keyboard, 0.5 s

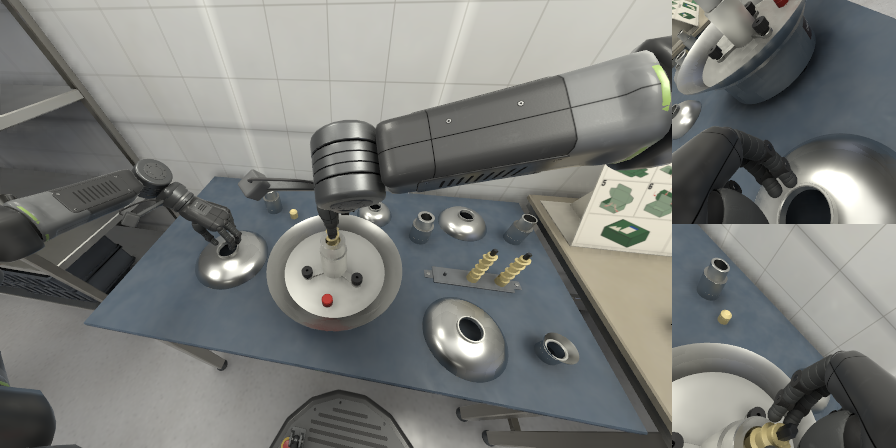R -16 322 289, -1 100 -1, -7 1 100, 19, tips 15 30 124, 23 63 125, 6 65 125, -10 43 56, -22 42 51. L -325 488 384, 2 100 0, -98 2 18, 38, tips 16 -20 124, 24 -73 126, 6 -74 125, -10 -40 66, -22 -39 59. Base. Head 10 39. Camera 557, -2 74 68, 100 2 0

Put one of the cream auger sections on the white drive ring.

R> f11 x15
